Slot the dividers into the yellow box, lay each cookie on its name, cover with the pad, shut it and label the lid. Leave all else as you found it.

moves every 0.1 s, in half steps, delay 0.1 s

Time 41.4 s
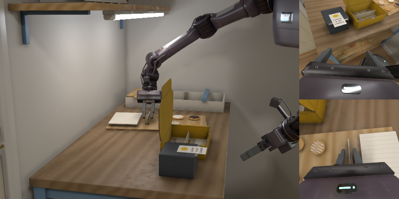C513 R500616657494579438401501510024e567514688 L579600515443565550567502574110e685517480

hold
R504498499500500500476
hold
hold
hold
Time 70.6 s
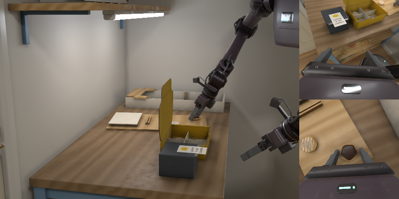C513 R553619674456586526551500586062e621516717 L579600515443565550567502574110e684518481

R501498502500500500496
R501498502
R503500500500500500496
hold
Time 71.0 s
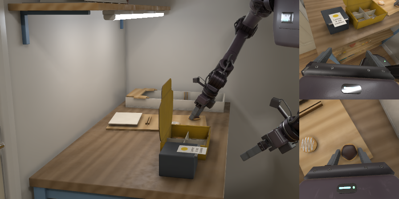C513 R553619674457586526551500586057e621516717 L579600515443565550567502574110e684518481

R501500502500500500496
hold
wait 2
R500478497
R499458486499498498500
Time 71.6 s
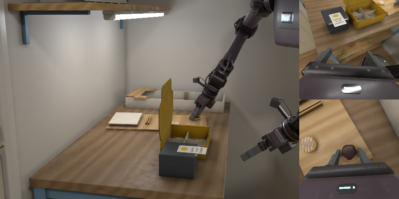C513 R554618674457586526551500586056e621516718 L579601515443565550567502574110e684518481

R497458458499496498500
R493470428500492500500
R489474404500488500500
R486476390500486500500
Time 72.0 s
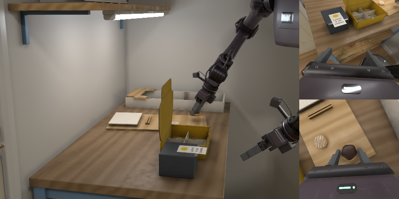C513 R552610663456587523547500589056e619521715 L579600515443565550567502574110e684518481

R486476385498486501500
R489476385498486501500
R490478387500486500500
R487480386499486498500
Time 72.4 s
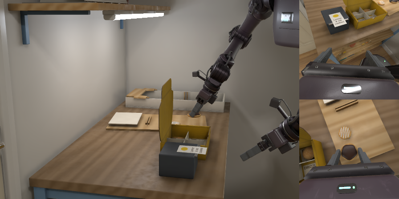C513 R549605637454587519537500593056e608533704 L579601515443565550567502574110e684518481

R486486385497488500500
R486494385498490501500
R483502385500492500500
R485508386499494498500
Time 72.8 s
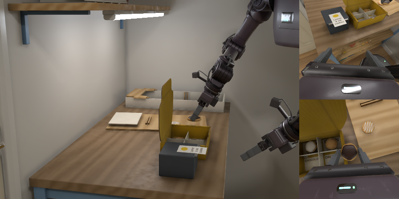C513 R545603612452587515529500596056e597544686 L579600515443565550567502574110e685517481

R486510388497494500500
R484512389498494501500
R485512393498494501500
R489510404
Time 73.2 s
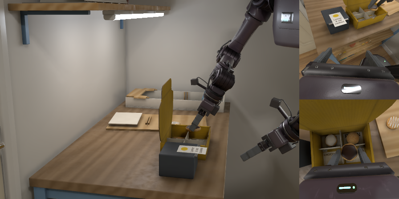C513 R542606586452587513525499597056e588549664 L579601515443565550567502574110e685517480

R492508429497496500500
R495504455
R498502481500498500500
hold
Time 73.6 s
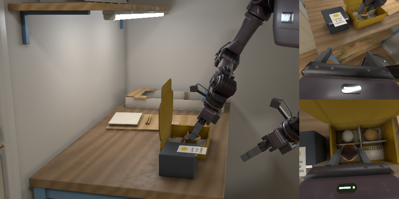C513 R540608572452587511523500597056e586549653 L579601515443565550567502574110e685517480

R503498503
hold
hold
hold
R502518506
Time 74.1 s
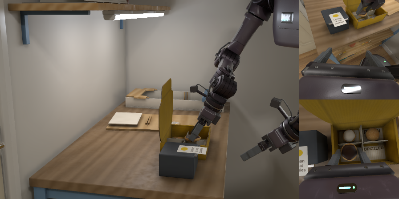C513 R540608572452587511522500597056e586549653 L579601515443565550567502574110e685517480

R505536506
R504542505
R501538502498500501500
R501534502
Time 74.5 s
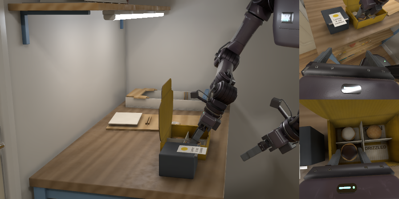C513 R540615572451587511522500597056e585549652 L579601515443565550567502574110e685517480

R501528502500500500510
R501514504500500500508
hold
hold
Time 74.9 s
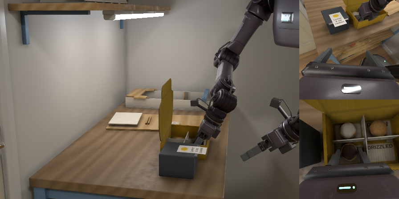C513 R540620572451586511522500597056e585549652 L579601515443565550567502574110e685517480

hold
R501500502
hold
hold
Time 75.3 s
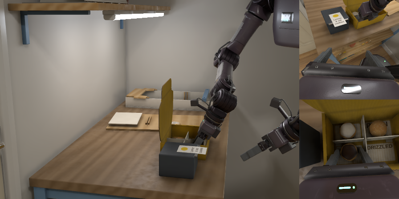C513 R540620572451587511522500597064e585549651 L579601515443565550567502574110e685517480

hold
R503470503
R506442508500500500506
R507442528
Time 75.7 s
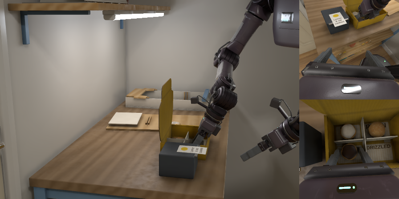C513 R541614572451587511522500597064e585549654 L579601515443565550567502574110e685517480

R506454555
R504466587500502500500
R503474611500504500500
R502478622500504500500
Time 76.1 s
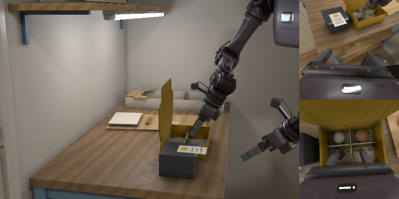C513 R542606589451587512524500597070e590548671 L579601515443565550567502574110e685517480

R500480624500504500500
R495486623500506500500
R486494622500508500500
R476502620500510500500e565478563
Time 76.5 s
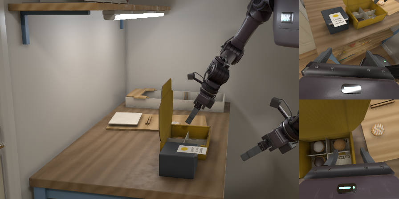C513 R540603616452587513528501596070e602543691 L579600515443565550567502574110e685517480

R471508619501510502500e568484548
R467512615501510502500e559488532
R468512603500512500500e546492519
R475510580500510500500e530496509
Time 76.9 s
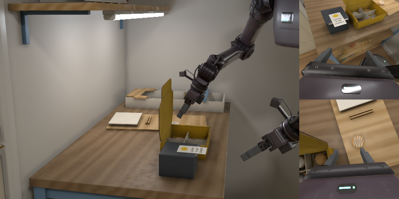C513 R533605641453587517535501594070e616540699 L579600515443565550567502574110e685517480

R483508552501506502500e517498505
R491502528e506500501
Re499500498
hold
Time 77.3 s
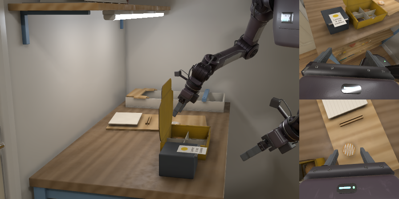C513 R531607648454587518537500593070e619539700 L579600515443565550567502574110e684518480

hold
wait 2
R502500499
hold
hold
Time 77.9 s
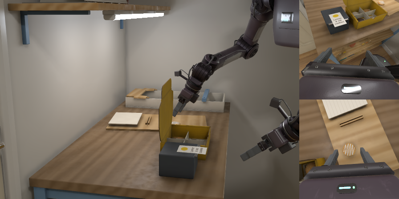C513 R531607648453586519537500593070e618539700 L579600515443565550567502574110e684518481

hold
R498516501
R493534501
R490540503
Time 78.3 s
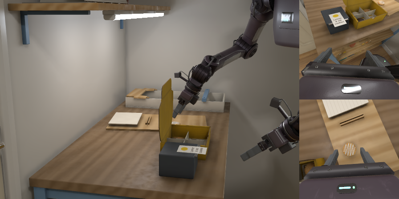C513 R530610648453587519538500593070e616539700 L579600515443565550567502574110e684518481

R491538505
R494532505
R495526504
R498514501500500500500
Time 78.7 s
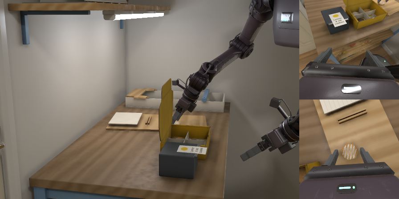C513 R528618648453587519538500593070e612539700 L579600515443565550567502574110e684517481

R501504502
hold
R501498502500500500496
R501498502
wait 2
